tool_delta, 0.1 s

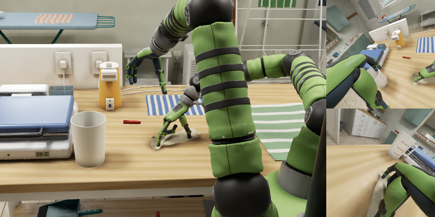R 69 911 1589, -3 100 -2, -87 -3 -49, 88, tips 16 -31 138, 15 110 144, 7 34 80. L -31 608 1423, 0 100 0, 77 0 -64, 118, tips 15 27 141, 23 -110 144, 6 -110 144. Camera 923, 1 44 90, 100 -3 0

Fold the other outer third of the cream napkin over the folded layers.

R501500502500500500498t500503502i500500500m500500500 L500500500500500500500
